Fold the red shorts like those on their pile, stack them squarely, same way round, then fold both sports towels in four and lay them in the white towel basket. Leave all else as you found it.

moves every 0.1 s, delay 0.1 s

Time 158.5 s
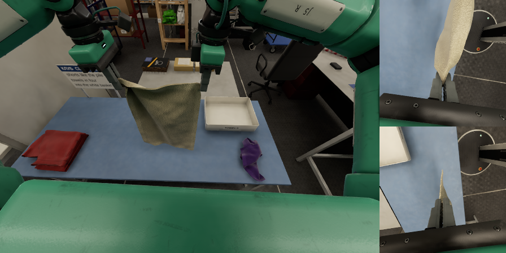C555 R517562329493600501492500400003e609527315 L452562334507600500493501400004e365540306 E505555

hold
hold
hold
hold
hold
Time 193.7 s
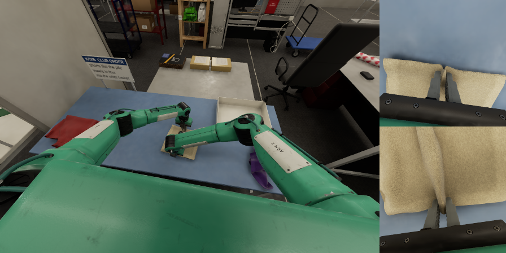C555 R481700334504599516597501474012e557598314 L492700380499600494597499475010e426609329 E510555

L500503499
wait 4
R501497499 L500497499
R501492499 L500492499
R501488499499501499500 L500488499
R501485499 L500483499501501500500
R500481499 L501480499
R500479498 L501479499
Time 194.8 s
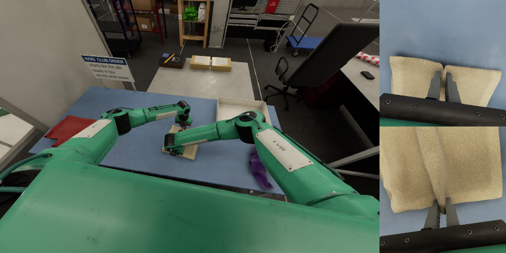C555 R481696334505599515596499474012e558595315 L492696379499600494597500474010e423607329 E510555

R501477499 L501477499
R502474499 L501473499501500500500
R501471499 L501470499e493486506
R501468499 L501468499501500500500
R501467499500499499500 L501467499501499500500
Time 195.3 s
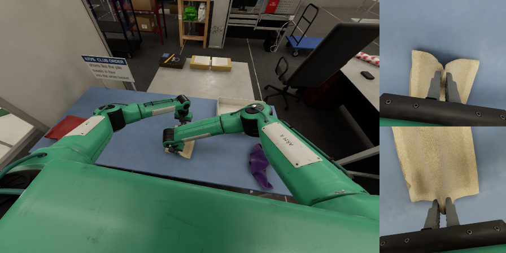C555 R481683334504599515596500474012e561587318 L492683379499600495596500474010e418602331 E510555

R502466498501499499500 L502466498501499500500
R502465498501499500500 L502465498501499500500
R503466498 L502465499
R503467498500499500500 L503466498501500500500
R504469498501499499500 L503468498501500500500e497485506
